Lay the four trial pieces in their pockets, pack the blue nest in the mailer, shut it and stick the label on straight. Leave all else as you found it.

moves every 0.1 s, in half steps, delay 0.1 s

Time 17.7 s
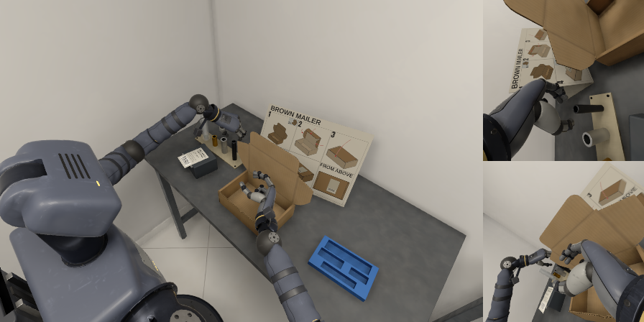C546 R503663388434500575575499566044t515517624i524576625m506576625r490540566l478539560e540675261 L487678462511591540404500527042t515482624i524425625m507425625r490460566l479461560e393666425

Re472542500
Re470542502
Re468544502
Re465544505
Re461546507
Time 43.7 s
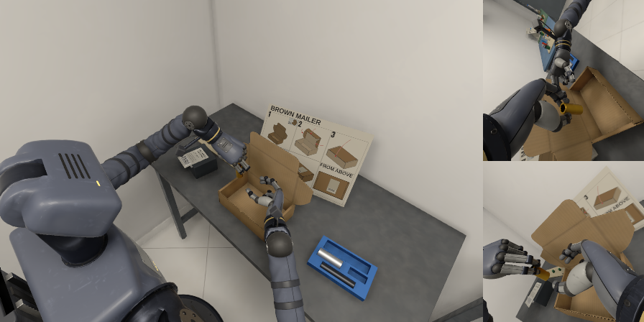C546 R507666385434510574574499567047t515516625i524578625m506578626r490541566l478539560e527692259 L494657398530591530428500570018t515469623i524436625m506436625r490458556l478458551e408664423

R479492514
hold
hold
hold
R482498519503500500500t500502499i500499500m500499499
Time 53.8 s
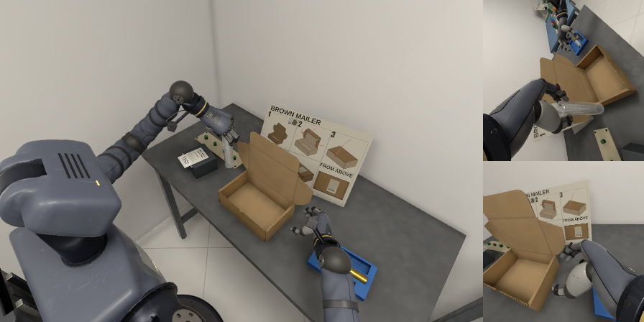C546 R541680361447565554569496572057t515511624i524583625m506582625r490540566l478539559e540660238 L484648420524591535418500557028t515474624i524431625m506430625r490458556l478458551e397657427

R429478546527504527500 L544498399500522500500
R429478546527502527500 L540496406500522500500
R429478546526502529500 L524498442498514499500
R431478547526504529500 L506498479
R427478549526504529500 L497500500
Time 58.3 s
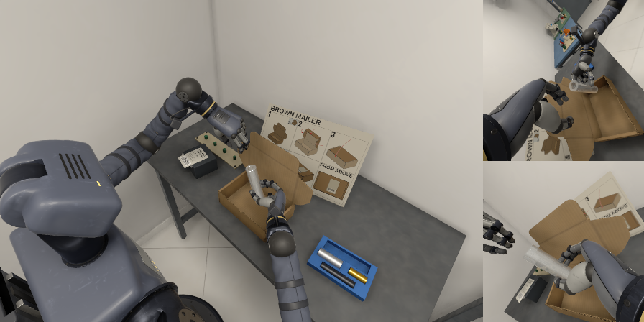C546 R512668381435528571573495568031t515525624i523570626m507570625r490542556l478542551e530688257 L492639404526596513418515555032t515477625i523430625m506430626r490460566l479461560e411654425

R574506431475496474500 L490508528470480502500t500498500i500501500m500501500r501500500l500500499
R576510435475496474500 L491508526470480499500t500501500m500499500l500500501
R578514442475496474500 L490508528470478499500r500500501l500500501
R579518451475496474500 L490506528470478499500m500499500
R581526458475494474500 L493506528470478499500
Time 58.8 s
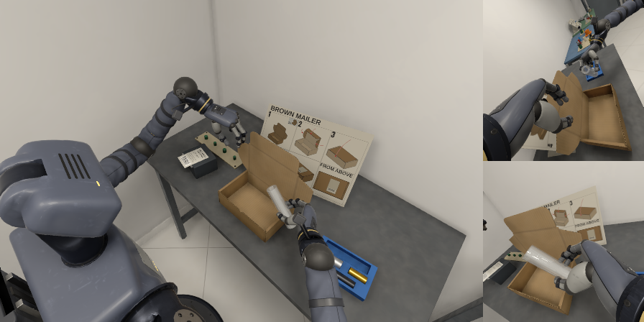C546 R531672364442556560570495572030t515525624i523570626m507570625r490542556l478542551e539663239 L489641410526596493410526534029t515475624i523431625m506431625r490460566l479461560e405660425

R584530463475494474500 L493508528472480500500
R585534468475496474500 L496508527472480500500
R587538473476498473500 L496508527469478500500
R585538474476496473500 L496508527469478500500
R587538473475496474500t501511498m499496500r500501500 L499506527472480500500
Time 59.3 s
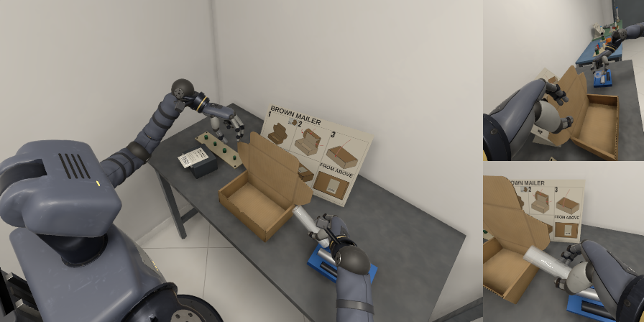C546 R554681354457580542566496575030t515525624i523570626m507570625r490542556l478542551e541658237 L488643416529591471406533507030t515476624i523431625m506430625r490460566l478461560e399666424

R587538473475496474500 L501506527472480500500
R587538473476498473500 L501506527470478499500
R585540474474498471500 L501506527470478499500
R579536476475496474500 L503506525470478499500
R548522485484498485500 L504506527470478499500
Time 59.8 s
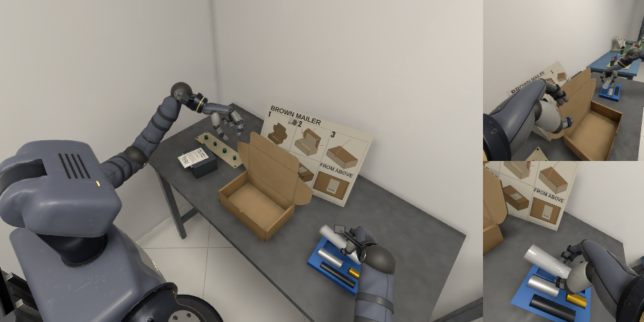C546 R581694344479596517562499579030t515525624i523570626m506571626r490543556l478542551e543658244 L489644424538579452408530476030t515476624i523431625m506430625r490460566l478461560e396670422

R517508495 L505508525472480500500
L507506523472480500500
L508504525470478499500
L508504525470478499500
L510506523470480499500
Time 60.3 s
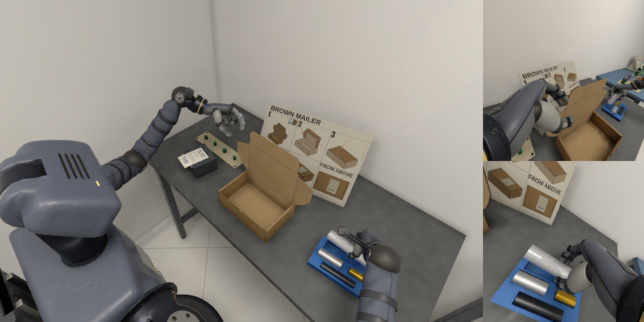C546 R585696343484598512561500579030t515525624i523570626m506571626r490543556l478542551e544659246 L491645430548565441414521454030t515476624i523431625m506430625r490460566l478461560e394674421

L511506524470480499500
L508506525470478499500
L508504525472478500500
L508506522473480501500
L506504512482488500500
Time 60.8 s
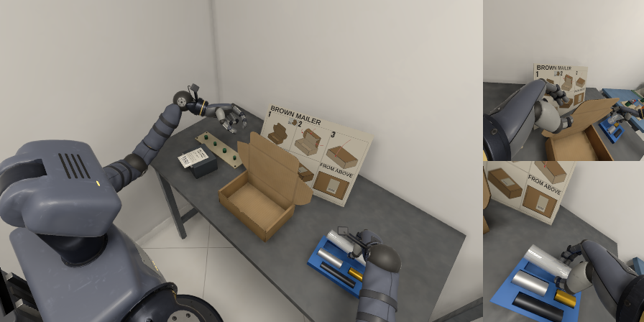C546 R585696343484598512561500579030t515525624i523570626m506571626r490543556l478542551e544659246 L494646437561546436427504432030t515476624i523431625m506430625r490460566l478461560e394677419

hold
L500498500
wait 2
Rt500510498m500495498
hold
L497498500
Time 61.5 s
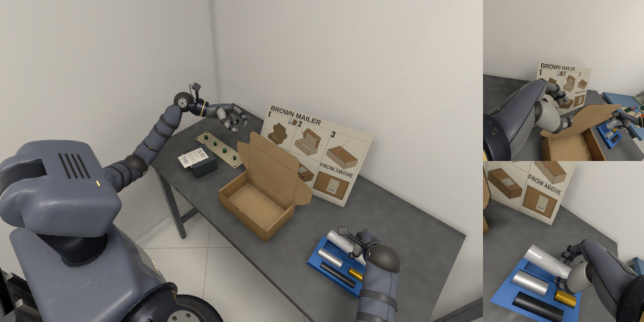C546 R585696343484598512562500579030t515525624i523570626m506570626r490543556l478542551e544659246 L495646438564542436429500430030t515476624i523431625m506430625r490460566l478461560e394678418

hold
hold
hold
R500514500497500495500
R500530500493502489500e500500500
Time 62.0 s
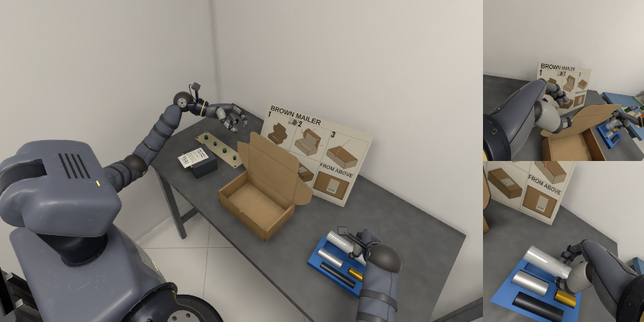C546 R585696343484598512562500579030t514525624i523570626m506570625r490543556l478542551e544659246 L495646438564542436429500430030t515476624i523431625m506430625r490460566l478461560e394678418

R500534500493502489500
R503526500495502491500
R501520498497500495500
R503512497497500497500
R503510497
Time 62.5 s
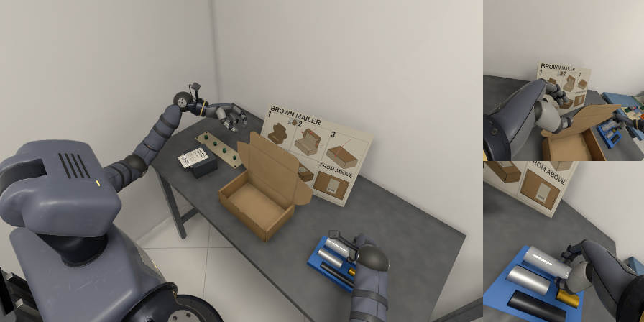C546 R586704343492599507562500578030t514525624i523570626m506570625r490543556l478542551e543660246 L495646438564542436429500430030t515476624i523431625m506430625r490460566l478461560e394678418

R501508498498500499500
R500510500497500495500
R497510500495500491500
R496508502
R499502502498500499500t501508498i500496499m500497499
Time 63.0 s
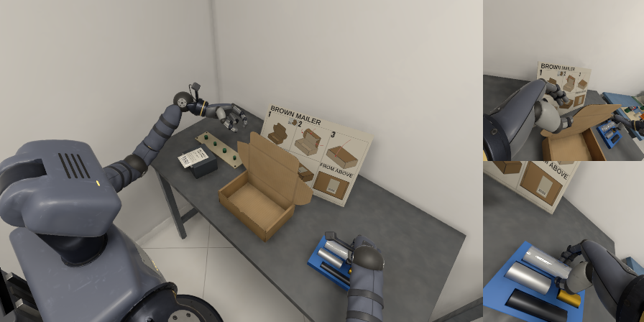C546 R586707343496600504562499578030t514525624i523570626m506570625r490543556l478542551e543660247 L495646438564542436429500430030t515476624i523431625m506430625r490460566l478461560e394678418

Rt500503500i500499500m500499500
Rt500499500i500501500m500501500
Rt500498500i500502500m500502500
R498500499t500497500i500504500m500504500
Rt500494500i500505500m500505500r500499502l500499501
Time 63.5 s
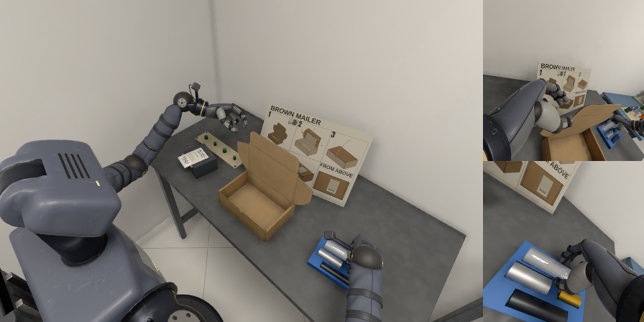C546 R586707343496600504562500578034t514523624i523571626m506572625r490543556l478542551e543661247 L495646438564542436429500430030t515476624i523431625m506430625r490460566l478461560e394678418

Rm500503500r500497504l501497503
R500500500t501497500r500498506l501498505
R500494500r500499503l500500504
R496470499r500500502l500500503
R489442494498500499500r500500502l501499502
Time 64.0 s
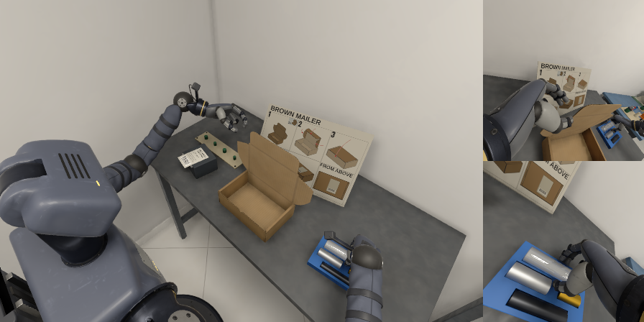C546 R586706343496600504562500578043t515518624i523576626m506575625r490540562l478540556e543661247 L495646438564542436429500430030t515476624i523431625m506430625r490460566l478461560e394678418

R465438482497498495500l501499502
R447450473494496492500r500500502
R461472478495498493500r500500502l500500501
R486490491r500500502
R498502499
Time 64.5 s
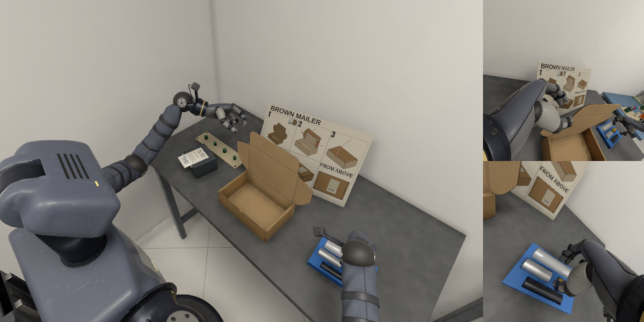C546 R577693338501600501561499579043t515518624i523576626m506575625r490540565l479539559e543655241 L494646438564542436429500430030t515476624i523431625m506430625r490460566l478461560e394678418

hold
hold
Rt500494501i500509499m500504500r500500501
Rt499476500i500527496m500519499r500499512l501499504
Rt499460492i499543488m499535494r497523541l499507530
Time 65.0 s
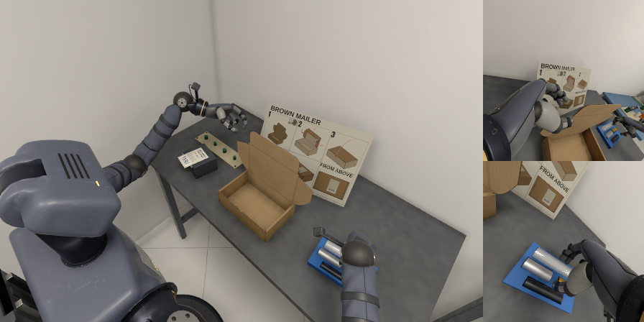C546 R577694338500600500561499579046t515516625i523578625m506576625r490540566l479539559e543655241 L494646438564542436429500430030t515476624i523431625m506430625r490460566l478461560e394678418

Rt498458484i498540484m498541488r494565545l494541545
Rt498471484i498525487m498533486r496588520l488578524
Rt500486489i499511492r500565496l490573496
Rt502494494m500509494r503529489l497541481
Rm500504497r502508495l501514487
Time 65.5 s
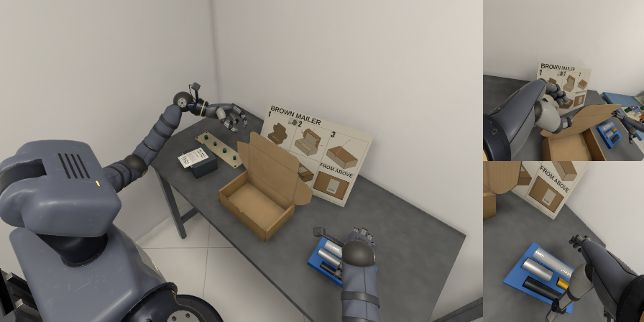C546 R577694338500600500561499579096t513465608i522629608m504628610r486626607l468616594e543655241 L495646438564542436429500430030t515476624i523431625m506430625r490460566l478461560e394678418

R500502500t501503503i499496504m500497503r501498503l503502497
R500522500t500503502i499499501m500498501
R500546500t500513508i499493504m500495503
R500558500t500503502i500498501m500499500
R500558500t500509506i500494504m500496502
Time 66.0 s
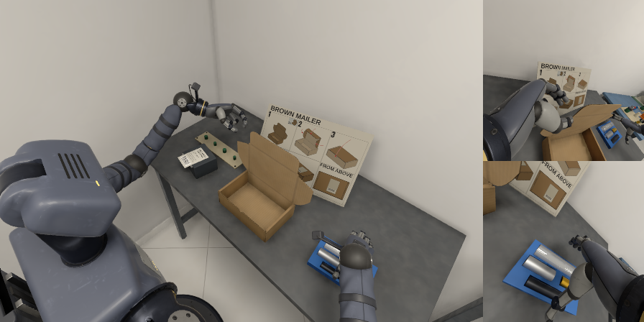C546 R577700338500600500561500579096t515472612i521624611m504626611r488626609l471619590e542656241 L494646438564542436429500430030t515476624i523431625m506430625r490460566l478461560e394678418

R500556500t500496498i501501500m500500501
R500552500t500502501i500499501m500499501
R499532502t500495497i500503499m500501500
R500510500
Rt500496498
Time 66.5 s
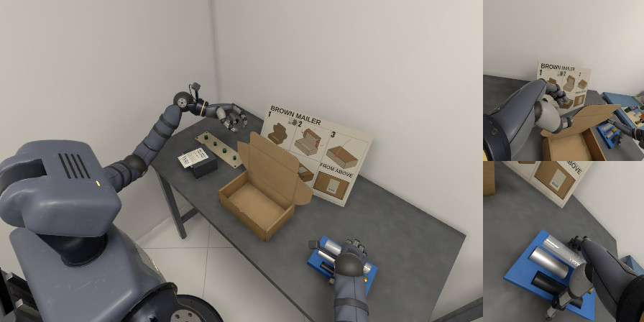C546 R578712338500600500561499579096t515471613i521624612m504625613r488626609l471619590e541661241 L495646438564542436429500430030t515476624i523431625m506430625r490460566l478461560e394678418

R498500499497500500500t500502501i500495503m500496503r500495504l501495504
Rt500509506i500487509m500489509r500487509l501488510
Rt500511507m500489508r500487509l500488510
Ri500488508m500488508r500487508l499492506
Rt500502502i500493504m500494503r500495503l500499501
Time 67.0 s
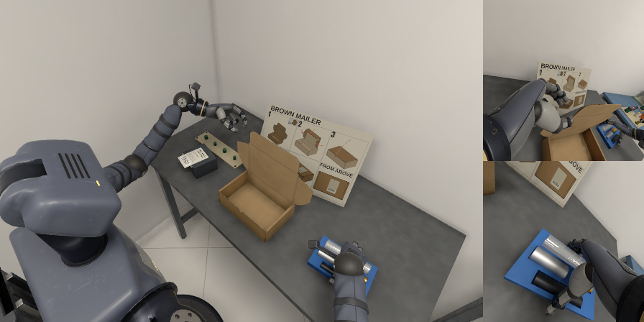C546 R577712338500600499561500579096t515477617i521615619m504614621r488614618l472606601e541661241 L495646438564542436429500430030t515476624i523431625m506430625r490460566l478461560e394678418

Rt500506502i500492502m500498499r500497501l500502498
Rt501524507i500485503m500495499r500497500
Rt503538508i499479504m500491500r500495501
R500496500t502535508r500494502
R500478500t502541505i499473507m500484504l500496503
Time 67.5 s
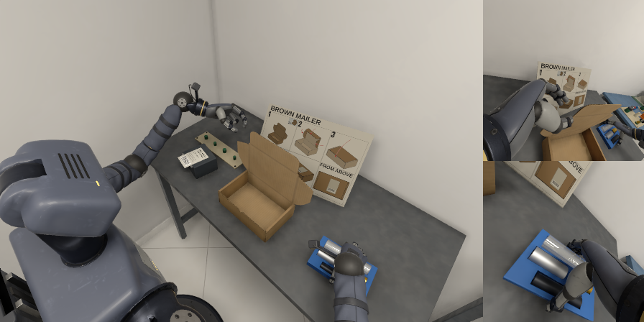C546 R577712338500600499561501579096t515480619i521611620m504611621r488611619l472607600e541661241 L494646438564542436429500430030t515476624i523431625m506430625r490460566l478461560e394678418

R499458502503500500500t501542505m500484504
R490440502r500494502
R475434505t497541505i500472507e507474495
R448440510501502498500
R429448514498504499500
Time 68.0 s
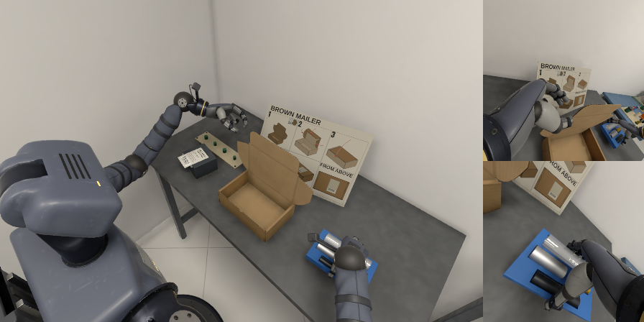C546 R574701339500600500561500579096t517482620i520613621m504611623r487611620l472603603e542657241 L495646438564542436429500430030t515476624i523431625m506430625r490460566l478461560e394678418

R418454518498504499500t496540505i500471507r501493502
R416456524500504500500
R418462531500504500500
R420470541499504502500
R426478550t496540504m501483502
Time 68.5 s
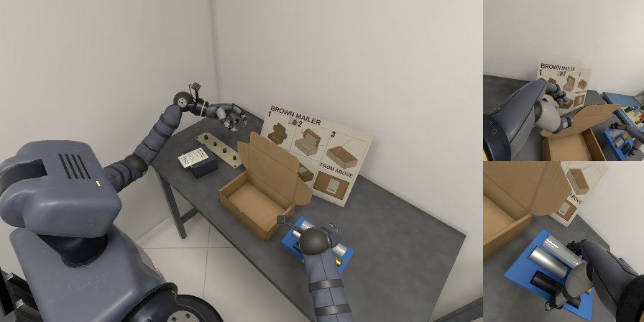C546 R554691344501600500564499577096t516481620i521612621m504611623r488611620l472603603e544658246 L495646438564542436429500430030t515476624i523431625m506430625r490460566l478461560e394678418

R429484559500502500500
R431488565500504500500
R432492571
R434494572498502499500t495539504i500470507r501492502e494512606
R434494572498504499500e488508604
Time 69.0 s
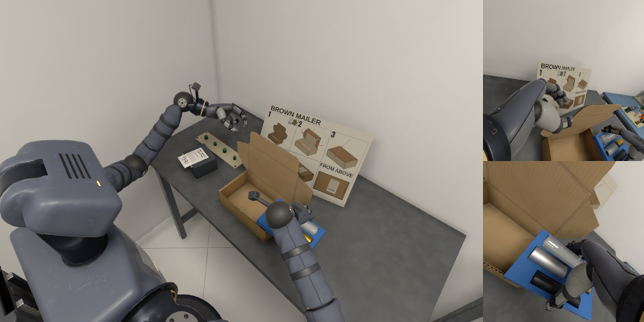C546 R534688363500600500567500575096t516482621i521613621m504611623r488611619l472603603e545664269 L495646438564543436429500430030t515476624i523431625m506430625r490460566l478461560e394678418

R434492572500504500500e481508603
R432492571500504500500e475504601
R433494569500504500500e469502596
R435494571500504500500e463500593
R434494572t496538504r500491503e458496590
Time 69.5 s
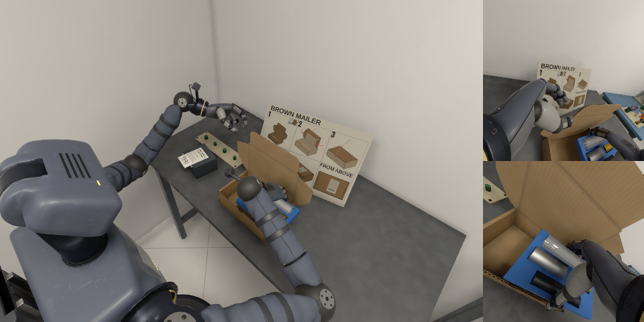C546 R516687382500600500570500572096t515482620i522613621m505611623r488612619l472603603e540666297 L495646438564542436429500430030t515476624i523431625m506430625r490460566l478461560e394678418

R437492568500502500500e457492581
R462494541e474494548
Re492496516
R501496496
Rt496537504r500490503
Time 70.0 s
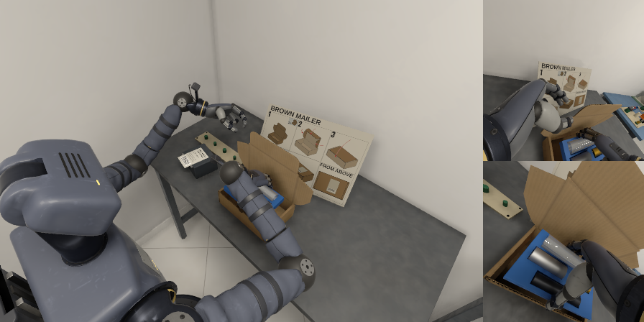C546 R506687394500600499571500571096t515482620i521613621m505611623r488612620l472603603e532665313 L494646438564542436429500430030t515476624i523431625m506430625r490460566l478461560e394678418

R498496499
hold
R502506504 L506500489
R508522506501502498500 L524500471
R512536507 L529500467
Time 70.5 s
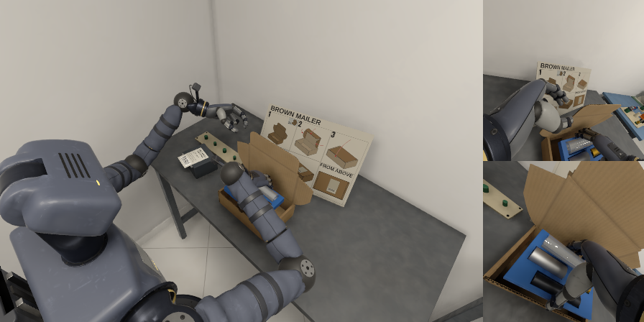C546 R506689395500600500571500571096t515481620i521613621m505611623r488612620l472603603e532666313 L496646437564542436429500430030t515476624i523431625m506430625r490460566l478461560e395678418

R511540506t497536504m500482502r501489503 L517498483
R506540505
R500538503
R500538500
R501538498
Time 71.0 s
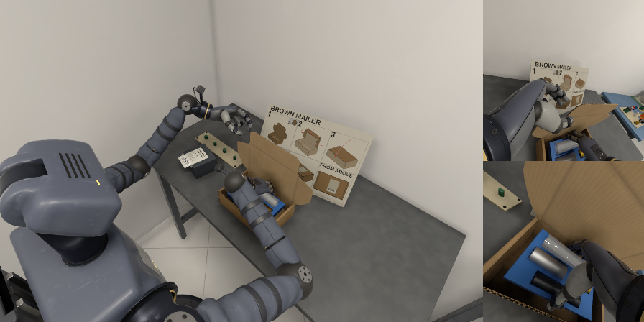C546 R508699396500600500571500570096t515481620i521613621m504611623r488611620l472603603e530671310 L499646433564542436429500430030t515476624i523431625m506430625r490460566l478461560e397679418

R501536498e496512492
R498532499e498510493
R498524499t497535505m500481503r500489503e498508496
R498520499e498508496
R498512499e498504499
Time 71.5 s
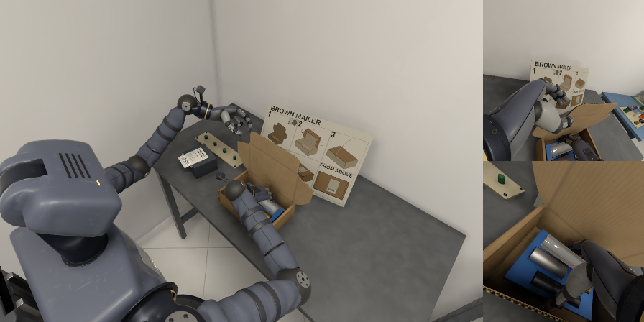C546 R508710396500600500571499570096t515481620i521612621m504611623r488611620l472603603e529675308 L499646434564542436429500430030t515476624i523431625m506430625r490460566l478461560e397679418

hold
hold
R500508497t498528506i499479506m500487502r500493502
Rt499509503i500493503m500496501r500498501
Rt500500499i500501500m500501500r500501500l500501499
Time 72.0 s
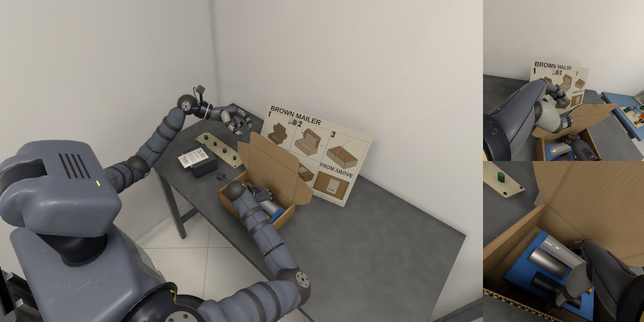C546 R508711396500600500571500570096t515480620i521612621m504610624r488611620l472603603e529675308 L499646433564542436429500430030t515476624i523431625m506430625r490460566l478461560e397679418

Rt500498499i500502499m500502499r500502499l500502498
Rt500497498i500502498m500503497r500503498l500504498
Rt500497498m500503497r500503497l500504498
Rm500504498r500502498
Rt500497498i500501499m500504498
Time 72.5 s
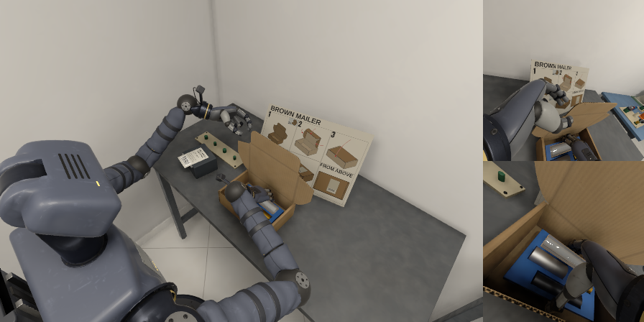C546 R508711396500600500571499570096t515478618i521616619m504612622r488615617l472607600e529676308 L499646433564542436429500430030t515476624i523431625m506430625r490460566l478461560e397679418

Rt500499499i500497501m500501499r500498501l500503498
R498496499503500497500t500501500i500496502m499500500r500493504l500499501
R498490499504500495500
R498484499507500495500m500499500r499500500
R498480499507500495500t500502501m500498501r500499500
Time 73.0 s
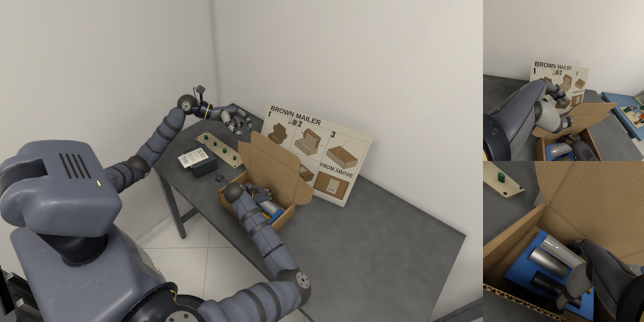C546 R508710396503600502571497570096t515479618i521613620m504613622r488611620l472606601e529676308 L499646434564542436429500430030t515476624i523431625m506430625r490460566l478461560e397679418

R498476499504500495500t500503501i500498501m500499501
R498474499503500497500m500499501l500499501
R500474500503500497500t501500500i500501499m500502499r500503498l500504497
R500470500503500497500t500502502i500498501m500498501r500499501l500502498
R498458499500500500500t500503503
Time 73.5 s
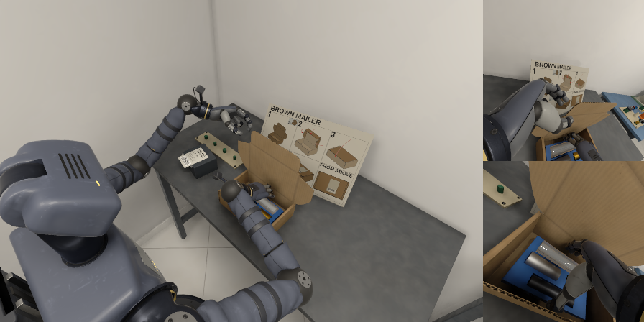C546 R508704396506600506571492570096t515481619i521612621m504612622r488612618l472606601e530674308 L499646433564542436429500430030t515476624i523431625m506430625r490460566l478461560e397679418

R495444496t500501500i500501500m500499500
R489436491496500505500t500503501i500499501m500498501r500499500e507468516
R485428483497500507500m500499501l499504497
R488418470506502512500t500501501
R494408457515502517500
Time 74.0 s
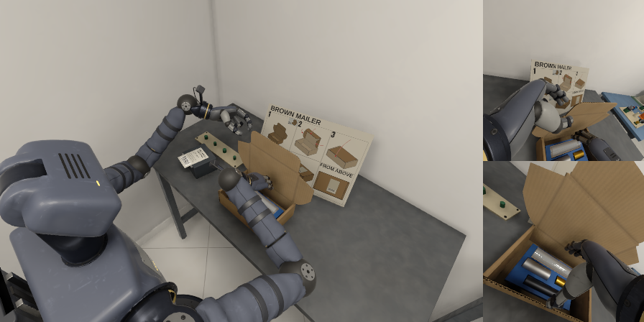C546 R506687393502600505571495570096t515485621i521610622m504609624r488610620l473605602e532667311 L499646433564542436429500430030t515476624i523431625m506430625r490460566l478461560e397679418

R505406450521504522500l499502498e530482463
R513408449525504523500e540470448
R532418451527504524500e543472432
R551430454527504524500l499504497
R571444454527504524500
